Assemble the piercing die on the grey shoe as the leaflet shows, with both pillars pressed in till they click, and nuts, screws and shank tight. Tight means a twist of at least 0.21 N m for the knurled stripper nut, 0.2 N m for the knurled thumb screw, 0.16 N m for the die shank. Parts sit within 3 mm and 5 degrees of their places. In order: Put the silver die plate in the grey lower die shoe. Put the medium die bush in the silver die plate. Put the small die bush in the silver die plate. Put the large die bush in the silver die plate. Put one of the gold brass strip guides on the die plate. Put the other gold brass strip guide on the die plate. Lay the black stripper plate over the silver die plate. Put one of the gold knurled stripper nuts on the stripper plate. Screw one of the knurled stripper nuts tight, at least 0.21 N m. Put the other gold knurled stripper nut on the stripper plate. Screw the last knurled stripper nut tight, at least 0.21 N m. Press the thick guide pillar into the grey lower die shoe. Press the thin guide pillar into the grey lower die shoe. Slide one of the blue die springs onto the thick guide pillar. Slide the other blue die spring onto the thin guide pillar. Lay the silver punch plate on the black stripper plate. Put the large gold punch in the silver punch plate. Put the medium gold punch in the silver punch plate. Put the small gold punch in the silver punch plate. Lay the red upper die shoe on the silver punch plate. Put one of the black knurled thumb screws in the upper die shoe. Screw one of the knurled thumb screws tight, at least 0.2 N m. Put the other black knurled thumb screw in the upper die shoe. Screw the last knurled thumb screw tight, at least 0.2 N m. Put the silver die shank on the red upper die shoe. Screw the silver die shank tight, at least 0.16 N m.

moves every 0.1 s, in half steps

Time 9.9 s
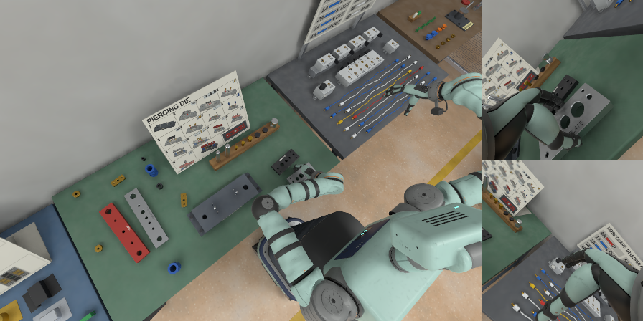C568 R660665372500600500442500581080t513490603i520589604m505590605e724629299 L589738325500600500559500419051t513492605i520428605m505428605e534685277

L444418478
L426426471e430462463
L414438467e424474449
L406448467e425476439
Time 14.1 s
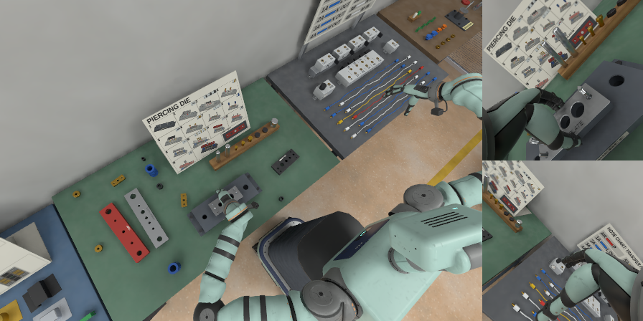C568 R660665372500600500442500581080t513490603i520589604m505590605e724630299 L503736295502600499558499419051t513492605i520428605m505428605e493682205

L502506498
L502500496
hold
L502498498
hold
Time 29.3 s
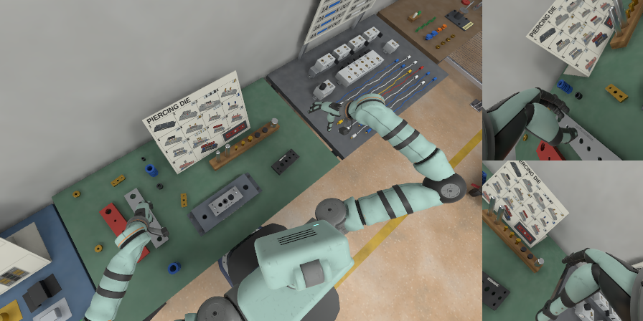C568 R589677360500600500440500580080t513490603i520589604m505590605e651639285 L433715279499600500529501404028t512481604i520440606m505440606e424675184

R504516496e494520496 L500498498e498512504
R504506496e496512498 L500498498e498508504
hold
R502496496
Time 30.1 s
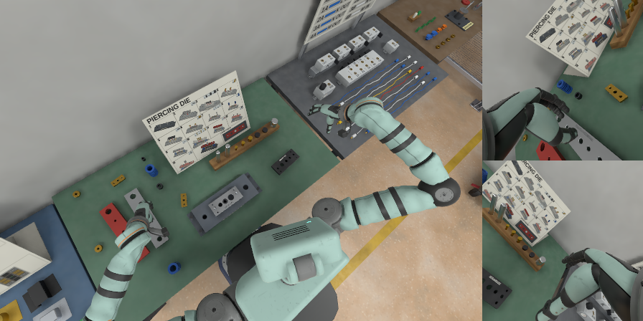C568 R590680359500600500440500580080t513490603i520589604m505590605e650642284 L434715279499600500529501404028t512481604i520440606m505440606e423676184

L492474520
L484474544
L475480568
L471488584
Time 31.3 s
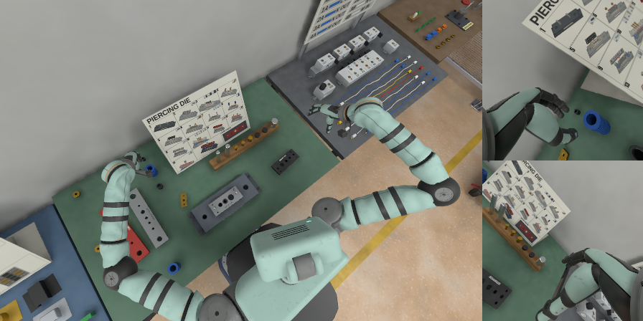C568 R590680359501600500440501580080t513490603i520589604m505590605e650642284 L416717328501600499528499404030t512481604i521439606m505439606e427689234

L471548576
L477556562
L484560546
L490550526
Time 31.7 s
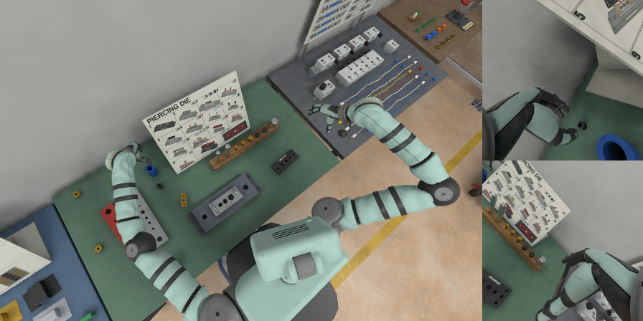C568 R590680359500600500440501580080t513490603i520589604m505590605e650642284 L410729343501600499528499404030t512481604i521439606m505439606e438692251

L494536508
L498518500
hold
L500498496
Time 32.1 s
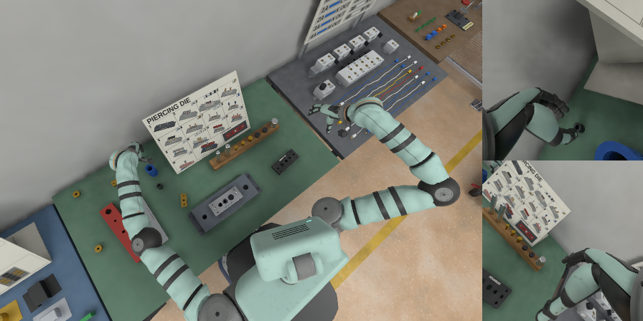C568 R590680359500600500440500580080t513490603i520589604m505590605e650642284 L410735345500600500528500404030t512481604i521439606m505439606e440694253

hold
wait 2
L500498494
hold
hold
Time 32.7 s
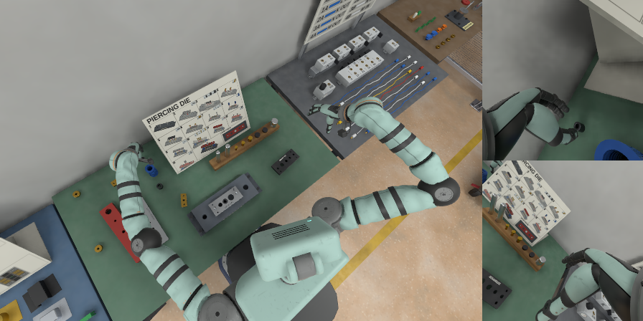C568 R590680359500600500440501580080t513490603i520589604m505590605e650642284 L409735344500600500528500404030t512481604i521439606m505439606e440695253

hold
L500504494
L500512494t500498501i499504500m500504500
L500522494t500497500i499503499m500502499
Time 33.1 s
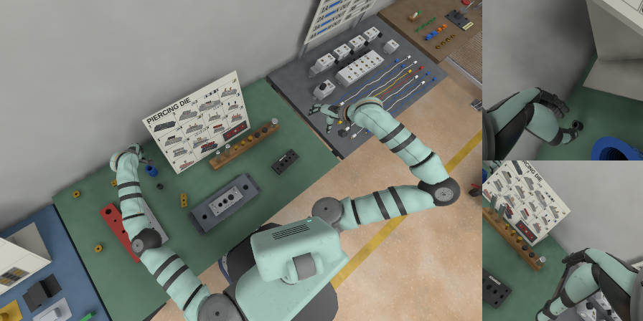C568 R590680359500600500440501580080t513490603i520589604m505590605e650642284 L409737344500600500528500404027t512481605i520441606m505441606e440696252

L500528494t501493499i499505499m500504499
L500524496t500498500i500501500m500501500
L500516496t500495499i500502500m500503500
L500506496t500501500i501500500m500501500
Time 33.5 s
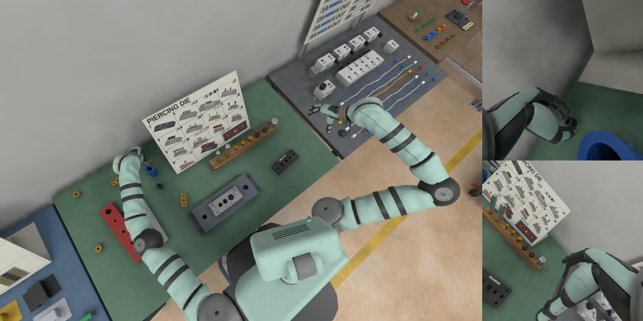C568 R590680359500600500440501580080t513490603i520589604m505590605e650642284 L409743344500600500528500404020t513476604i520444605m505444605e440698252

Lt500501500
L502496496i500499500m500499500
Lt500499500i500502500m500502500
Lt500496500i500504500m500504500
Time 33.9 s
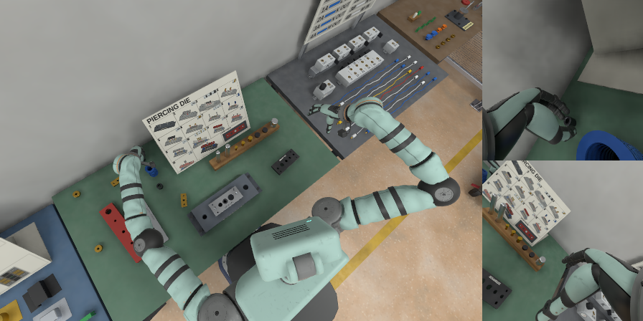C568 R590680359500600500440501580080t513490603i520589604m505590605e650642284 L409743344500600500528500404020t513477604i520445605m505444605e440699252

hold
Lt500496500i500504500m500504500
Lt500497500i500504500m500504500
Lt500497500i500504500m500504500
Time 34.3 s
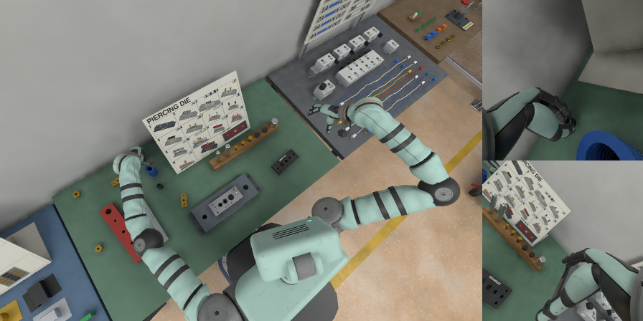C568 R590680359500600500440501580080t513490603i520589604m505590605e650642284 L409743344500600500528500404011t513473604i520449605m505449605e440699252

Lt500501500i500505500m500505500
Lt500498499i499500499m500501499
Lt501493498i499501499m500502499
Lt501487496i499502499m500502498
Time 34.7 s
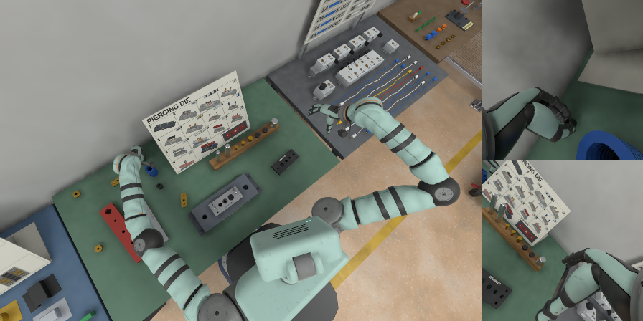C568 R590680359500600500440501580080t513490603i520589604m505590605e650642284 L409743344500600500528500404010t513473604i520450605m505450605e440699252

Lt501489497m500503498
Li499505498m500504498
Li499506498m500505498
hold
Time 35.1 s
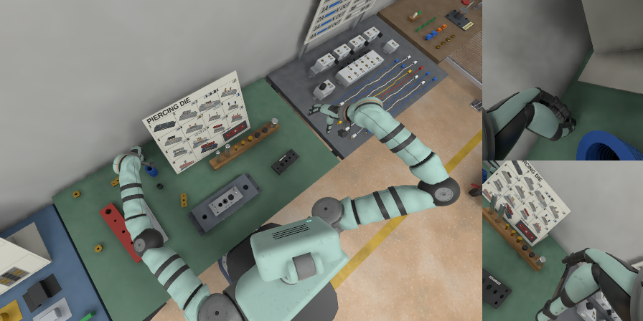C568 R590680359500600500440501580080t513490603i520589604m505590605e650642284 L409743344500600500528500404009t513471604i520450605m505450605e440699252

hold
L502482496
L502464496
L504444492
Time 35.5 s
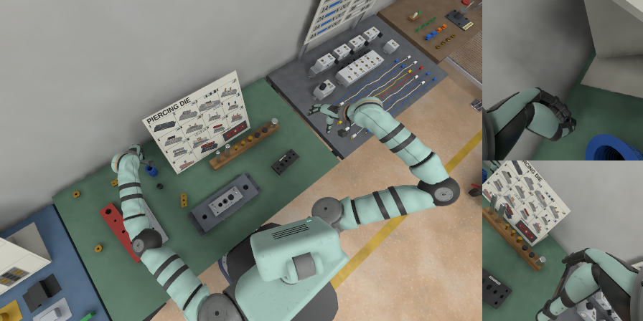C568 R590680359500600500440501580080t513490603i520589604m505590605e650642284 L409738344500600500528500404009t513471604i520450605m506450605e440697252

L508428490
L518414486500498500500
L530406478500496500500e478456478
L542410470500496500500
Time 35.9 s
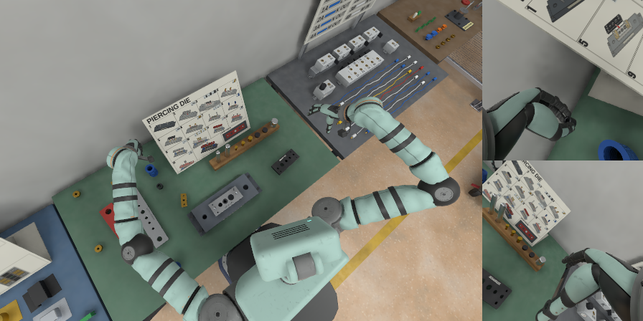C568 R590680359500600500440501580080t513490603i520589604m505590605e650642284 L414719341499600500530501405009t513471604i520450605m506450605e435690248

L554418462500494498500
L566432457500492498500
L574444453498492498500
L578456449498492498500
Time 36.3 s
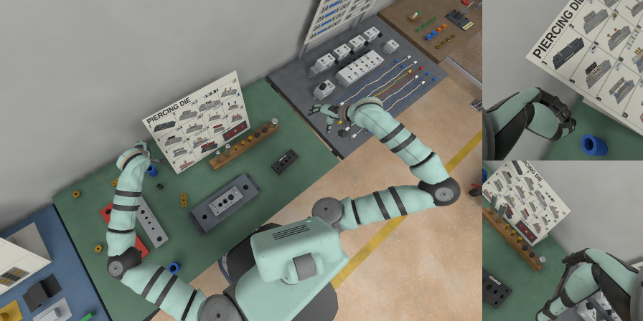C568 R590680359500600500440501580080t513490603i520589604m505590605e650642284 L429706332499600501536501407009t513471604i520450605m506450605e430683239

L582466447498492498500
L586478445498490498500
L588486443498490498500
L588494443498490500500
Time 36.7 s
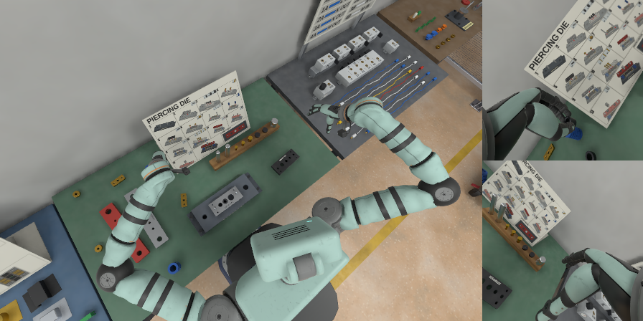C568 R590680359500600500440501580080t513490603i520589604m505590605e650642284 L448702320499600501542501409009t513471604i520450605m506450605e427677233

L588502443498490498500
L588508445498490498500
L586516445498492498500
L586522445498492498500
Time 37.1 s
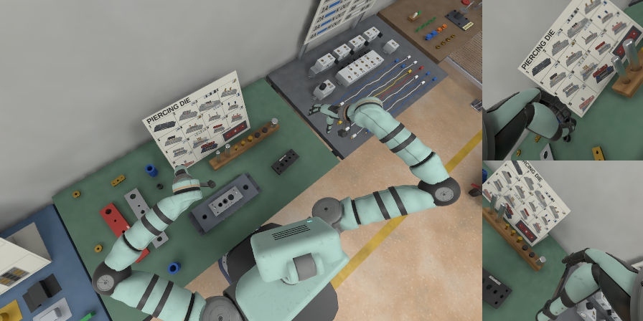C568 R590680359500600500440501580080t513490603i520589604m505590605e650642284 L467705308499600501549501413009t513471604i520450605m506450605e428671232

L584526445498490498500
L582532447498490498500
L582540449498492500500
L578548451498492500500
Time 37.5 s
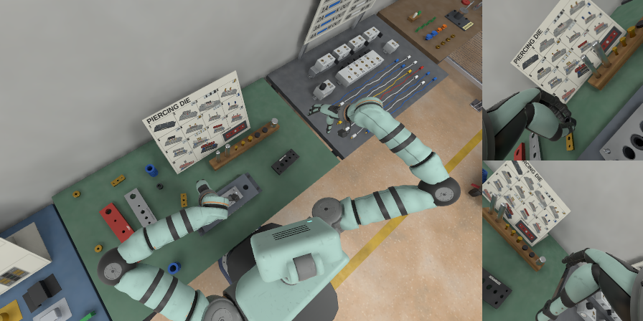C568 R590680359500600500440501580080t513490603i520589604m505590605e650642284 L485713298499600500555501416009t513471604i520450605m506450605e433665238

L570554455498492498500
L556558462500494498500e532510550
L540558470500496498500e528524544
L522548480e518528530
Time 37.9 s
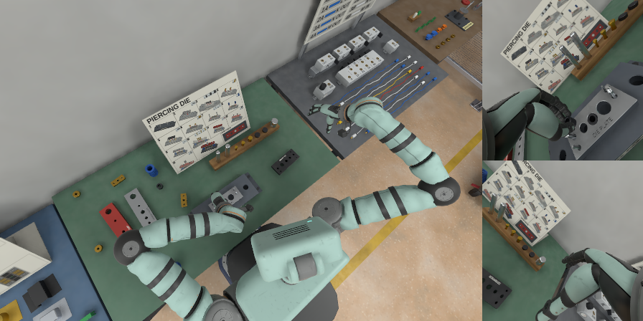C568 R590680359500600500440501580080t513490603i520589604m505590605e650642284 L496726291499600500558501419009t513471604i520450605m506450605e440665249

L510534490500498500500e506524518
L504516496
hold
hold
hold
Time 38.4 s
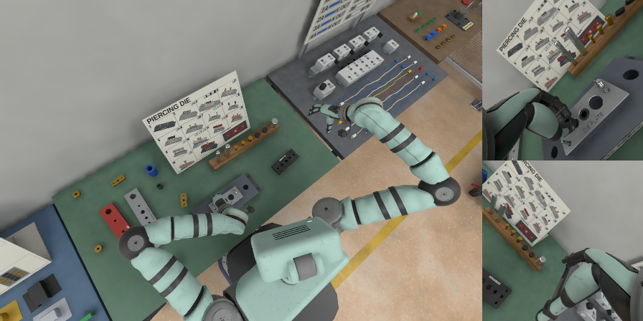C568 R590680359500600500440501580080t513490603i520589604m505590605e650642284 L497730290499600500559501419009t513471604i520450605m506450605e441668252

Lt499492498i499504499
hold
L498498498
hold
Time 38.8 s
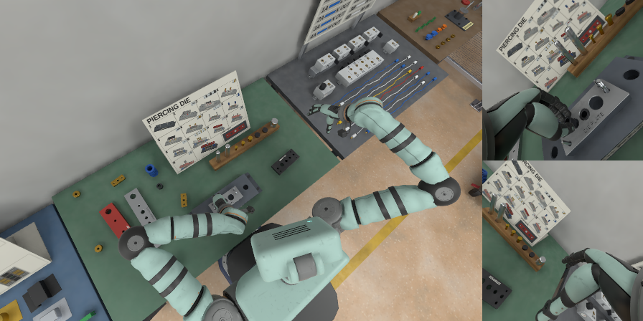C568 R590680359500600500440501580080t513490603i520589604m505590605e650642284 L497730290499600500559501419009t512472604i520450605m506450605e441668252

hold
L500498498t501491497
L500500500
L502504498
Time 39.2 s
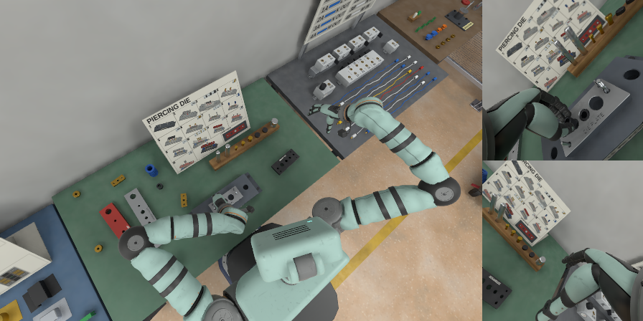C568 R590680359500600500440501580080t513490603i520589604m505590605e650642284 L497731291499600500559501419009t512471604i520450605m506450605e441669252

L500508498
L500510498
L500510496
hold
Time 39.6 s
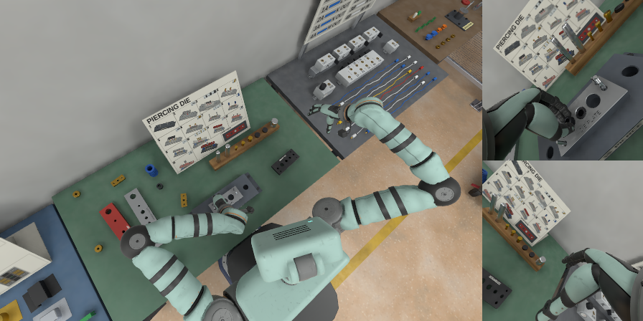C568 R590680359500600500440501580080t513490603i520589604m505590605e650642284 L497733291499600500559501419009t512472604i520450605m506450605e441670253

hold
hold
hold
Lt501495499i500502499m500502499
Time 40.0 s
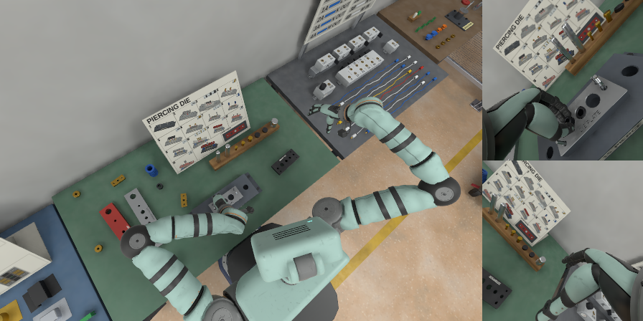C568 R590680359500600500440501580080t513490603i520589604m505590605e650642284 L497733291499600500559501419009t512472604i520450605m506450605e441671253

Lt500501500i500501500m500501500
L500496498i500499500m500499500
Lt500501500i500498500m500498500
Lt500502500i500497500m500497500
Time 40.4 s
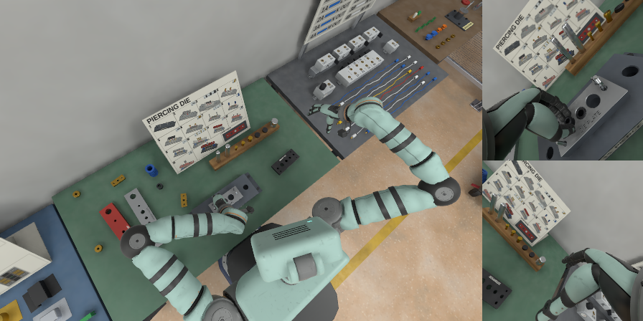C568 R590680359500600500440501580080t513490603i520589604m505590605e650642284 L497733291499600500559501419013t512474604i520449605m506448605e441670253

Lt500503500i500497500m500497500
Lt500505500i500495500m500495500
hold
hold
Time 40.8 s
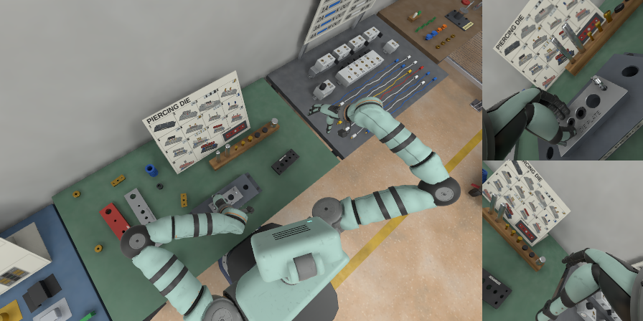C568 R590680359500600500440501580080t513490603i520589604m505590605e650642284 L497733291499600500559501419022t512478604i520444605m506444605e441670253

L498480498t500502500i500498500m500498500
L492462500t500507500i500493500m500493500
L474446506500496500500t500508500i500492500m500492500
L452440512500492500500
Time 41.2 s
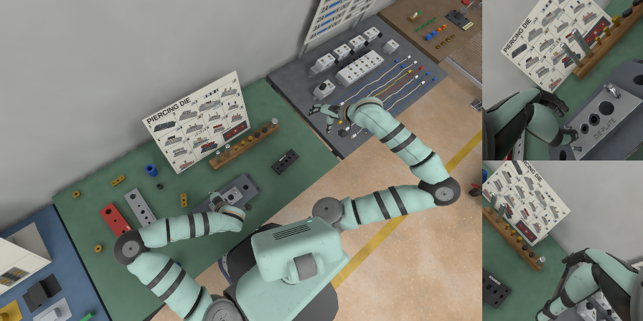C568 R590680359500600500440501580080t513490603i520589604m505590605e650642284 L493724292499600500560501420035t512484604i520437605m506437605e440665249

L432450519500490500500e460496446
L416466525500486500500
L408480527500486500500
L406490529500486500500
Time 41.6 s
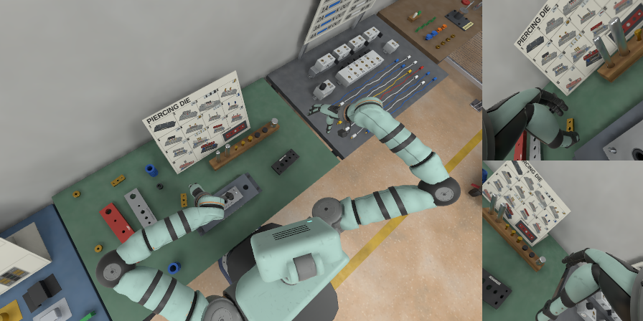C568 R590680359500600500440501580080t513490603i520589604m505590605e650642284 L475718298500600500568500426039t512486604i520435605m506435605e432666237

L406500529500484500500
L406508529502486502500
L408514527502486502500
L408520527502486500500
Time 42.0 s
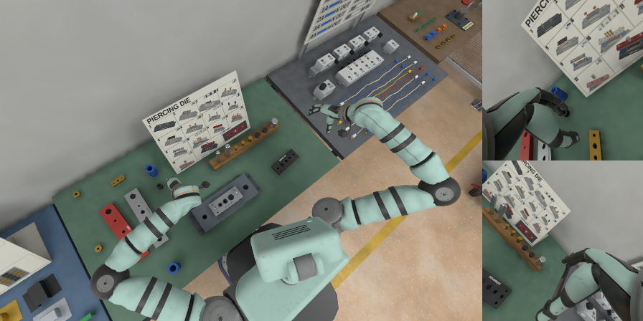C568 R590680359500600500440500580080t513490603i520589604m505590605e650642284 L454721305500600499576499434039t512486604i520435605m506435605e427672230

L410526527502486500500
L414532527502486502500
L422538525502488502500
L434542519502490502500
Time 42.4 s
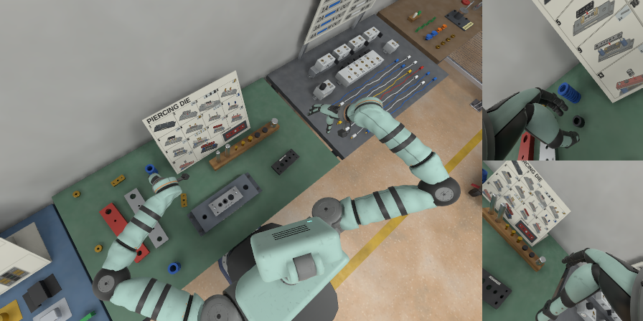C568 R590680359500600500440501580080t513490603i520589604m505590605e650642284 L435729311500600499581499442039t512486604i520435605m506435605e425679228

L456540512502492502500
L480532506
L494516502
hold
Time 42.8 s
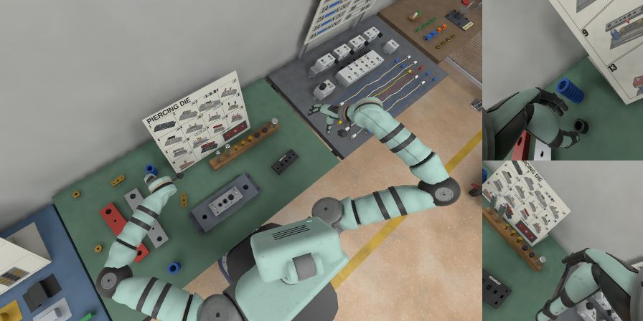C568 R590680359500600500440501580080t513490603i520589604m505590605e650642284 L431734312500600500583500444039t512486604i520435605m506435605e425683228

L502498498500500500500
hold
hold
L502506498
L502514498t501496500i500503500m500503500
